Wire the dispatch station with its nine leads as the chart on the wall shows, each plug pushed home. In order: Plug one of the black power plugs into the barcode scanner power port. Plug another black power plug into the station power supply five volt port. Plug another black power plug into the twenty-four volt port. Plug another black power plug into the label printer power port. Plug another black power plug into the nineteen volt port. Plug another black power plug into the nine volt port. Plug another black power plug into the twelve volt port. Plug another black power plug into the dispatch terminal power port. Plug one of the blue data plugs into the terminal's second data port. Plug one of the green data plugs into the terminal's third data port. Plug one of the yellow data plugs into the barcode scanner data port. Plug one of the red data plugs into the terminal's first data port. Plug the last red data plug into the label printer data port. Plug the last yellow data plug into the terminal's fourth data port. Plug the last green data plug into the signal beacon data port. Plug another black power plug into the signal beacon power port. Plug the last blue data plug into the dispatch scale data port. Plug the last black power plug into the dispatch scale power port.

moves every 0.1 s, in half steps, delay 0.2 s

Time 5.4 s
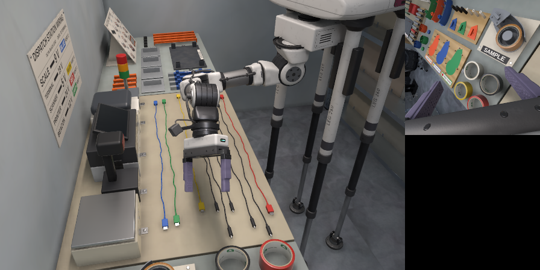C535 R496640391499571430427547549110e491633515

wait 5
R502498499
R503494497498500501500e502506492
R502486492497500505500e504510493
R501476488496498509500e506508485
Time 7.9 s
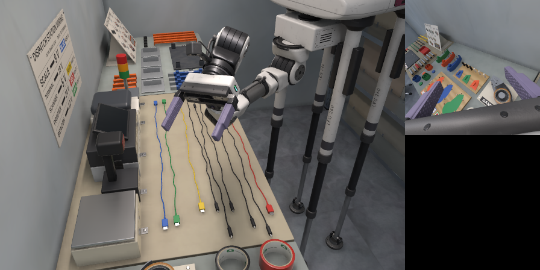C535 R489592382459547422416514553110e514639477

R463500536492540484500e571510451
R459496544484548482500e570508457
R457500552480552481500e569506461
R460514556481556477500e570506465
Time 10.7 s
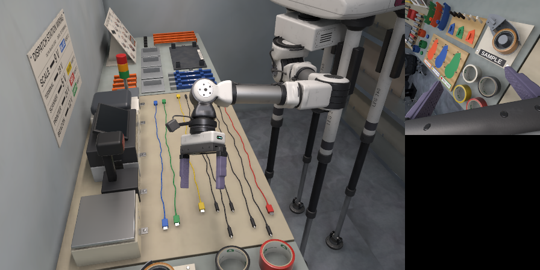C535 R495639392496572431428546552110e585608452

hold
hold
R504522517505490503460
R510544537510480509460
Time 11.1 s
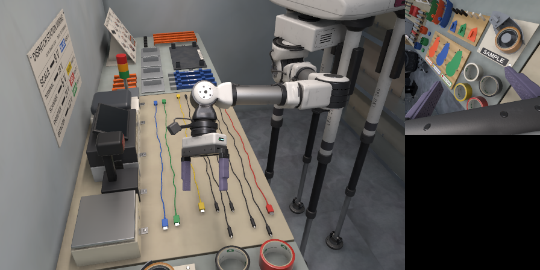C535 R496640391498571430427547549110e586608452

R510560552512474511460e501526494
R513566557513470513500e501528494
R513570559513468513500
R515572559513468513460
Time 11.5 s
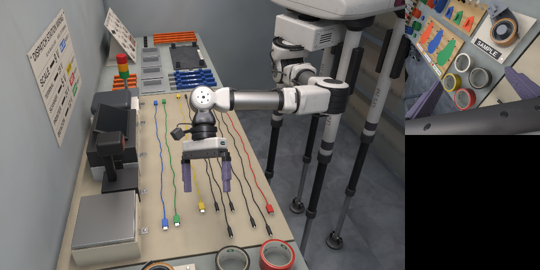C535 R498648397503575434419541543110e586612451

R513570559513468515460
R513570559512468517460e503544497
R513570560510470517469
R511570560510470517500
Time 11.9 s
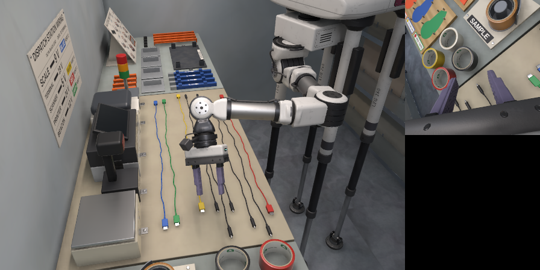C535 R501664411509582443407527524046e586621450

R511570560510470517500e508530500
R511568558508470516500e514516501
R512566556508470518500e512532503
R510564554508472518500e511550505
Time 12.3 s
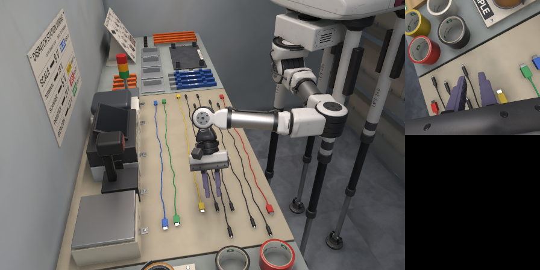C535 R503679424510587451401514504022e588629450

R509558549505474515500e513550505
R507548541503480513500e509544506
R505530524502488509500e509528504
R502510509
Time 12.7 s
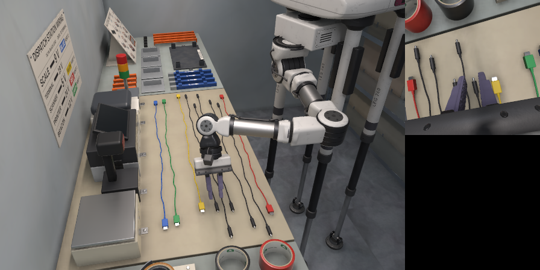C535 R505690433509589456401503487022e591637451

hold
hold
hold
hold
R499500498
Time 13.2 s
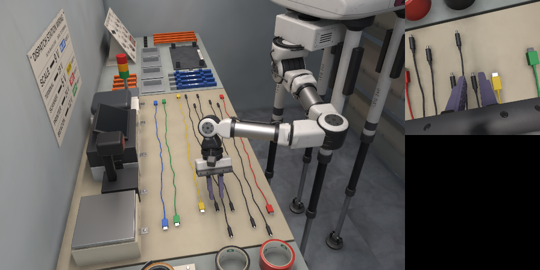C535 R506694436508590457402500482022e592641451

hold
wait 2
R502526511
R502550519500502500500
R500556518
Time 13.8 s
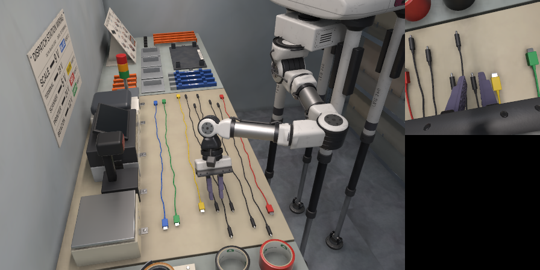C535 R506694436508590457402500482022e591641451

R500544510500502500500e501516502
R501536506
R501530502
R500520500
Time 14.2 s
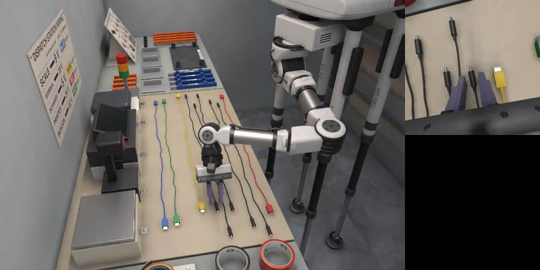C535 R506703439507590457402500483022e591646452

hold
R500506498500500500478
hold
hold
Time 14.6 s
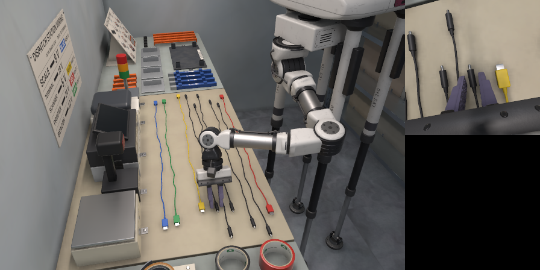C535 R506707440507590457401500483022e591647452

hold
hold
R498506500
hold
hold
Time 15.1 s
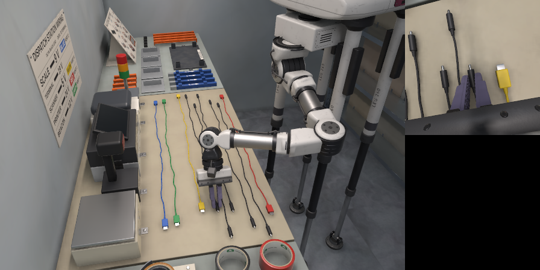C535 R506707440507590457401500483011e591647452

R496472499500502500500
R492440498500506500500e499468494
R481426495500518500500e500454492
R468434495500530500500
R461452493500538500500
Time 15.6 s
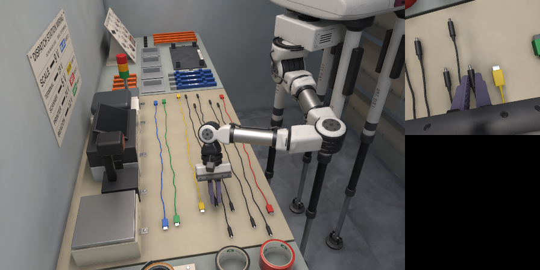C535 R505700439506590457401500486010e591645452

R459466492500540500500
R459472492500542500500
R458476494500542500500e499482498
R458480494500540500500e499484498
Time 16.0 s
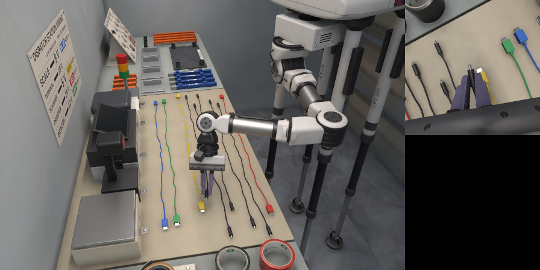C535 R497690438495590457401500513010e590638451

R458482494498540500500e492486498
R460484497500540500500e494490499
R460488497500540502500e496492499
R460492495500540502500
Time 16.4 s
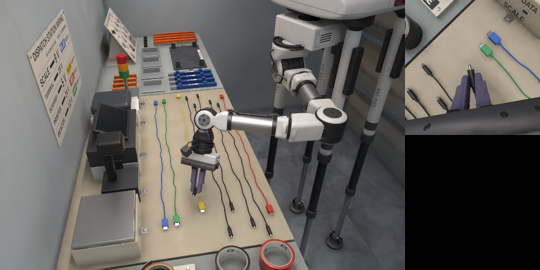C535 R488686437483590460409501542010e589635450

R460496497500540500500
R460502497500540500500
R460508497500540502500
R460512497500540502500e488506499
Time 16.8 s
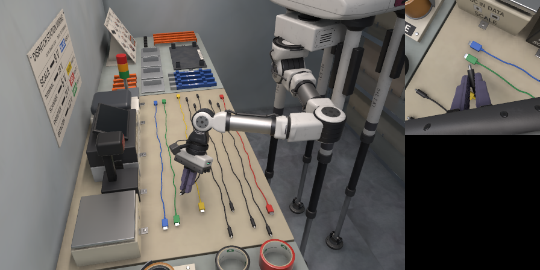C535 R480685436472590467425500566010e588634450

R460514497500540500500
R460514497500540500500
R462516497500540502500
R462518497500540502500
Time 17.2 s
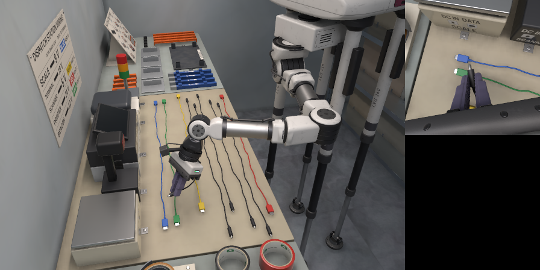C535 R471687436463590477447500585010e585635450

R464520498500540500500
R466518498498538500500e475508500
R469516499498532501500
R482510500500518500500
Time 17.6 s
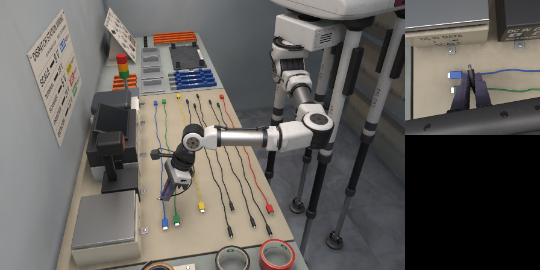C535 R464691435458590488473500596010e580639450

hold
hold
hold
hold
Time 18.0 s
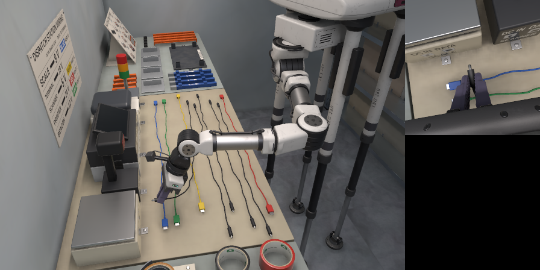C535 R460693435457590493484500599010e576640450

R491506522
R483510547500502500500
R475516564
R475516564e475504502
R473516562e475502502
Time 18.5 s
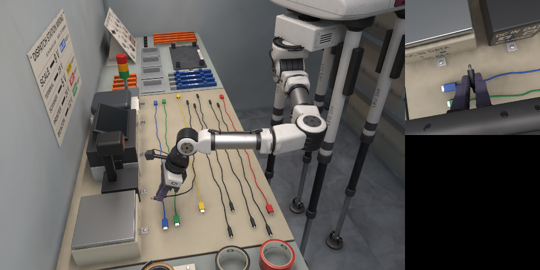C535 R459694438457590493484500599010e575641450

R471516555500502502500e470506503
R468516540e470506503
R470512524
R473508508
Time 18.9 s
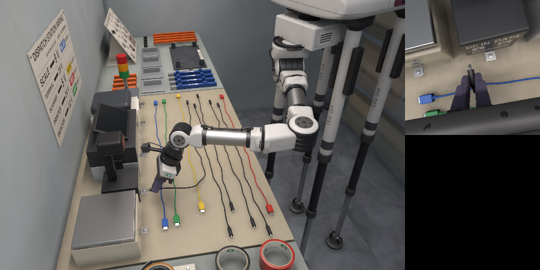C535 R454697451456590493485500599010e570642451

R475502500
R476500496
R476500498
R476500498
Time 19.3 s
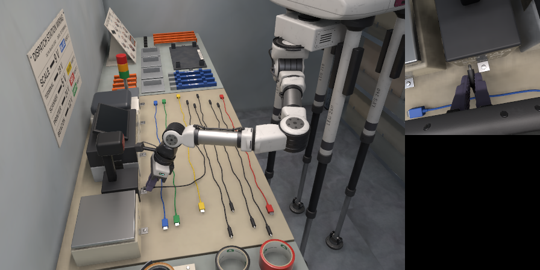C535 R447699455456589493485500599010e564643451

R472500498
R474500498
hold
R482500498
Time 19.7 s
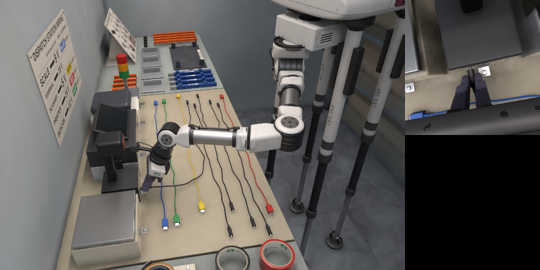C535 R444699455458590494485500599010e560643452

hold
R484500498
R492500500
R501500502
R503500503
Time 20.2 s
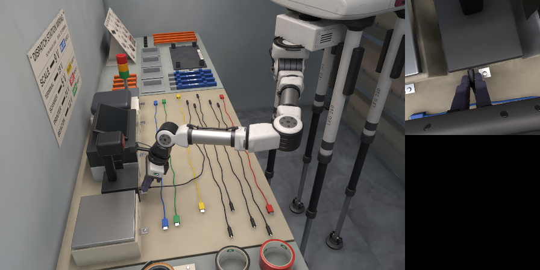C535 R444699455458591493485500599010e559642452

hold
hold
R500498500500500500500
hold
hold
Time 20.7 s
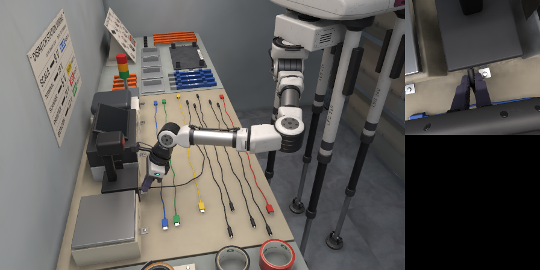C535 R444699455456590493485501599010e561643452

hold
R502498500500500500513
hold
hold
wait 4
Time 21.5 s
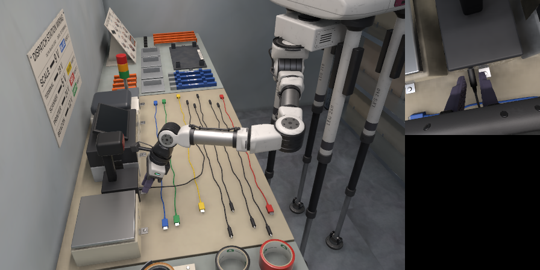C535 R445699455456590493485501599023e561643452

hold
hold
hold
R498502501
R498502501502500500500
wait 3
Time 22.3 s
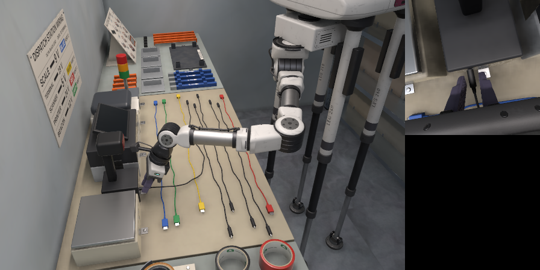C535 R444699455456590494485500599023e561643452

R514470509500502500500
R530446521500506500497
R551450545500512500500e544472490
R566474569500516500500
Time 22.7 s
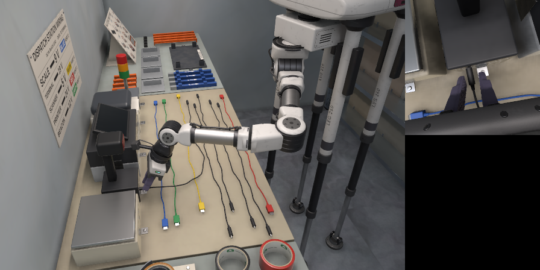C535 R446695456456589494486500599023e562643452

R568490588500522500500
R562496597500524498500
R549500606500528498500e523500499
R540502610500530498500e511496498
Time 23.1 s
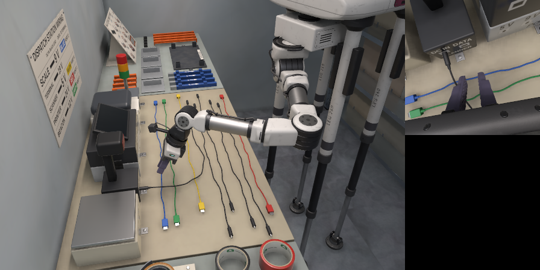C535 R457690468455589498496500600020e572640450

R531502614500530498500e494496499
R524500617500532500500
R520498618500532500500
R518500615500532498500
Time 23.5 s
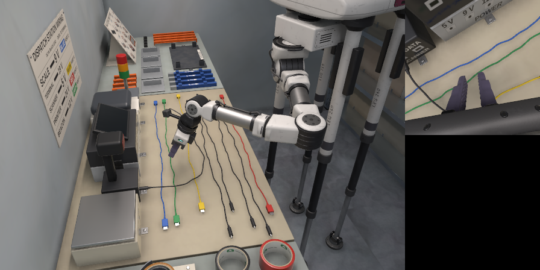C535 R466690491456590507516500599020e575639450

R518500615502532499500e452500505
R518500617502532500500
R518498615500532500500
R518500615500532500500
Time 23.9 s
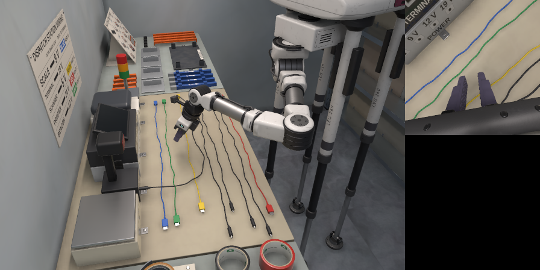C535 R471690518460590518541500591020e567640451

R518500615500532500500e426500518
R520500616500532500500e418500526
R520498616500532500500e412498533
R518498615502532499500e411502539
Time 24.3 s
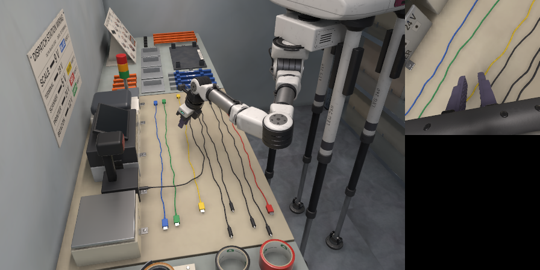C535 R475689542465590526561501579020e553641454

R518498615502532499500e409504547
R521500614500532500500e407500554
R521500614500532500500
R519498613500532500500
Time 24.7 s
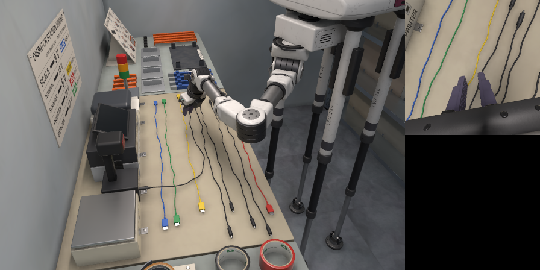C535 R478689563472590533576500565020e534641461

R518498615500532500500
R516500615500532500500
R507502612502532500500e426502587
R493504607502532500500e434500589
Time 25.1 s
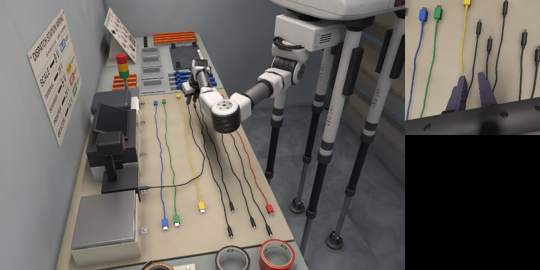C535 R483689590481590539590500544020e515641476

R479506598500530500500e443500587
R469508587500528500500e452500581
R461510571502522500500
R461510554502518500500
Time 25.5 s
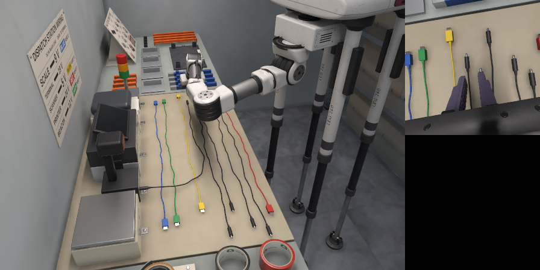C535 R481690609489590542597500525020e500641494

R474506531
R489502512
hold
hold
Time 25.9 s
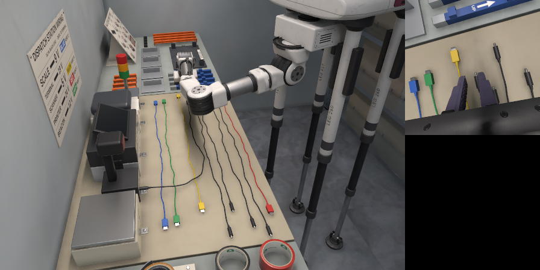C535 R474692621495590543599500512020e495642506

hold
hold
R504520493
R507542487
R509552486500498500500e509520486
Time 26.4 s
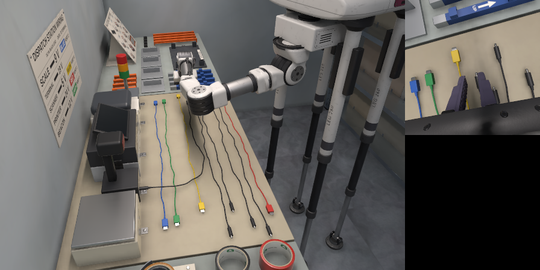C535 R474692621495590544599500512020e495642506

R507550487
R506542491
R503534495
R500526498
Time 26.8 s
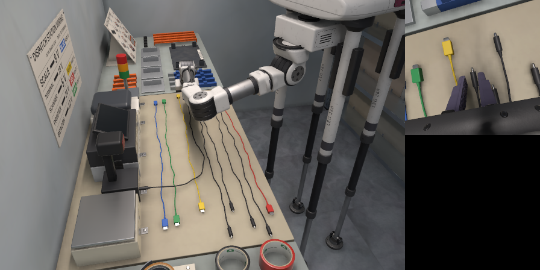C535 R476702618494590543599500513020e497647504

R499524498
R500516500
hold
R500506500498498500480
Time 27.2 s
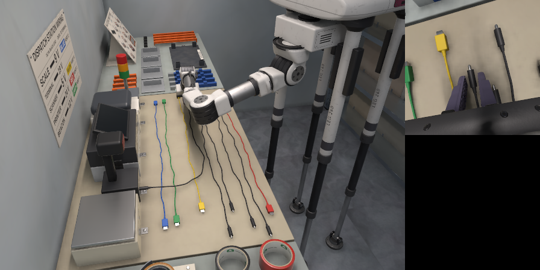C535 R476707618494590544599500513020e498650503

hold
hold
hold
hold
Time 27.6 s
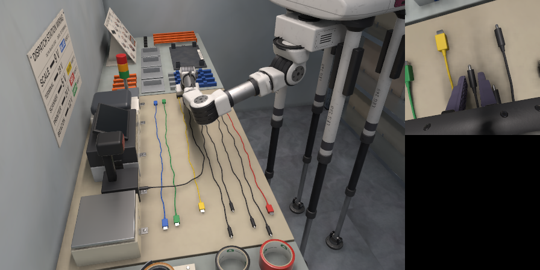C535 R476707618494590543599500514020e498650503

hold
hold
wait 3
R498474500
R496442493500498502500e496464493
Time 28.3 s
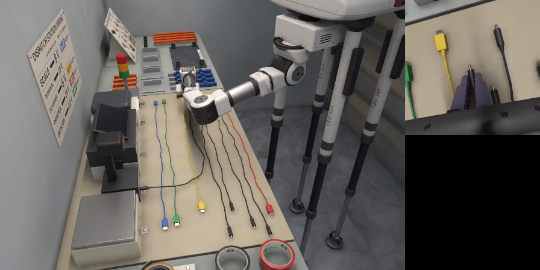C535 R476707618494590543599500514010e498650503

R492418473500490500500
R487420450500480500500
R482434428500472500500
R476450410500464500500e537468431
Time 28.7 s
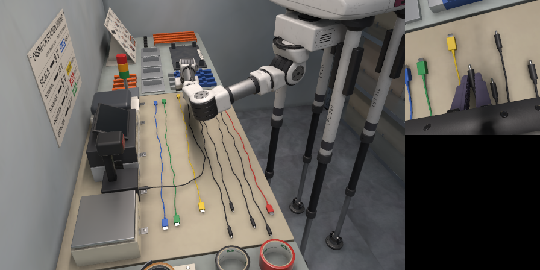C535 R475696614492590543598500519010e497645501

R474466401500462500500
R474478401500462500500
R474490401500460500500
R474496401500460500500
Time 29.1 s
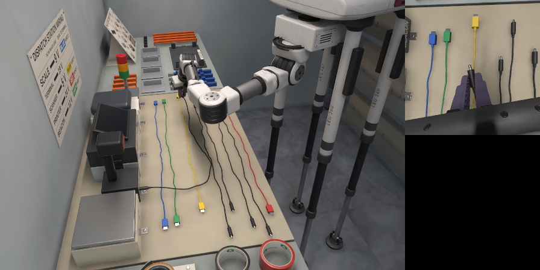C535 R470686596481590540591501543010e505639487

R476498400500460500500e556494443
R474498399500462500500e558490446
R476500400500462500500
R476502402500462498500
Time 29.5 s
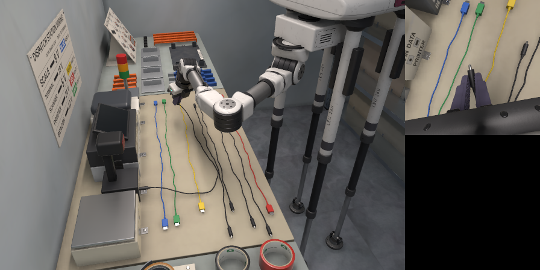C535 R465685575470590533575500567010e517639474

R476502400498460500500
R474500399498460500500e551494465
R474500399500460500500e550494469
R476500400500462500500e547496474
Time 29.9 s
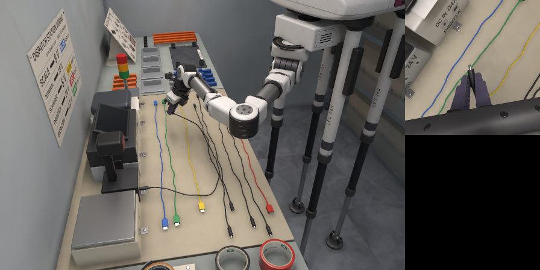C535 R460685554463590523553500585010e528639464

R479502398500462500500e549500475
R477504398500460500500e541502481
R477510398500460500500e539504482
R478514402500462500500e534504485
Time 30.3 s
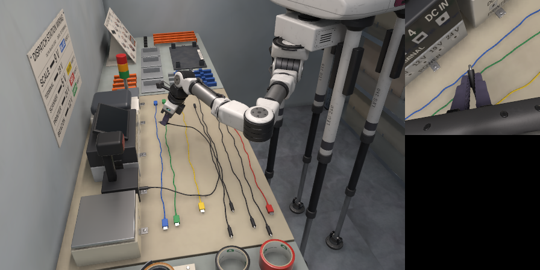C535 R455685533458590512528500596010e539638458

R479520405498464500500
R480524409498466500500
R484530420500468500500
R486530435500474500500
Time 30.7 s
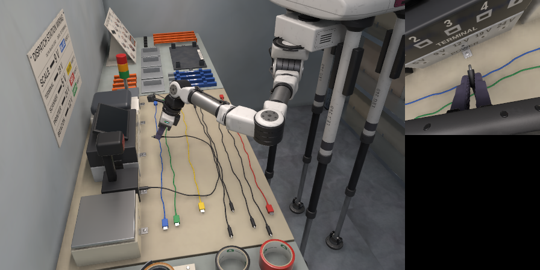C535 R450688513456590500501500600010e546639456

R492520463500484500500
R497506485
hold
hold
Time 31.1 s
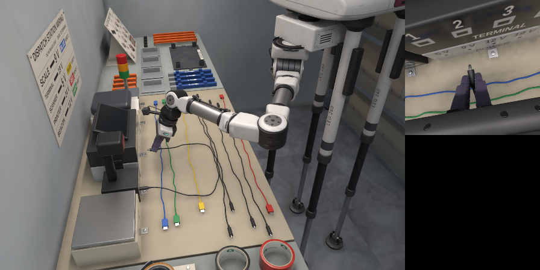C535 R448693502457590494485500599010e549642455

R498508481e509494496
R497516460
R495520450500500502500
R490520455
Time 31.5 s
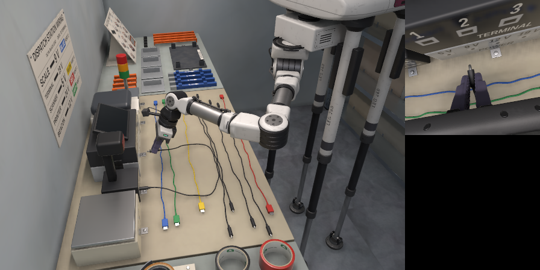C535 R448694499457590494485500599010e550642455

R483516465
R478514479
R476508488
R477502495
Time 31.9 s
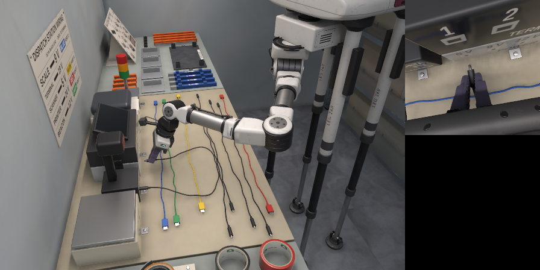C535 R445698490456590494485500599010e553644454

R476500496
R476500496
R477500495
R474500496
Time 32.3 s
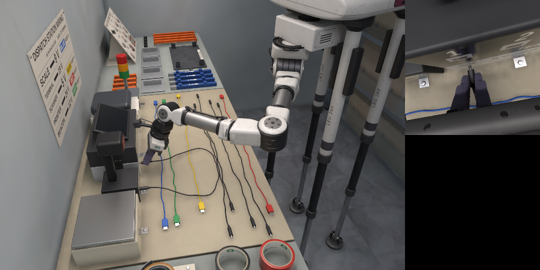C535 R441699489456590494485500599011e549645455

R476500496
R482500496
hold
hold
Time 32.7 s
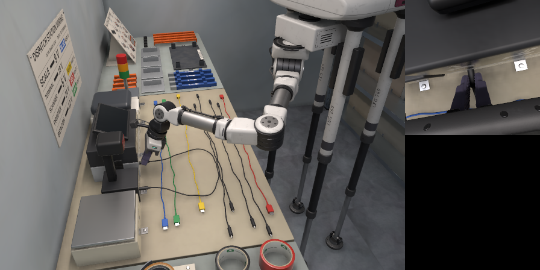C535 R439699489458591494485500599010e547644456

R494500501e502494499
R501498502
R503498505
hold
hold
